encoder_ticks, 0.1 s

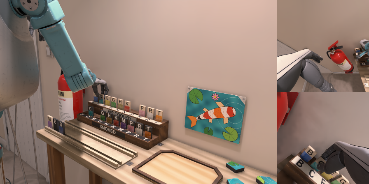R joints 18 18 -23 81 -19 -63 63, 534 -309 125, 18 -11 -98, 81 -55 21, 6, tips 15 36 124, 21 57 126, 4 57 125. L joints 120 9 -107 111 76 -76 105, 409 -20 442, 0 0 -100, -100 0 0, 96, tips 15 12 123, 21 -106 124, 4 -106 125. Torso joints 539. Base. Camera -699 -619 489, 96 8 -26, 9 -100 3
2257,2250,1786,2971,1826,1328,2770,6,15,36,124,21,57,126,4,57,125,3414,2153,828,3312,2910,1186,3241,96,15,12,123,21,-106,124,4,-106,125,539,0,0,2048

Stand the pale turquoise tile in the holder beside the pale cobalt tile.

2257,2252,1788,2985,1832,1315,2762,8,15,35,124,21,59,126,4,58,125,3414,2153,828,3312,2911,1186,3241,96,15,12,123,21,-106,124,4,-106,125,539,0,0,2048
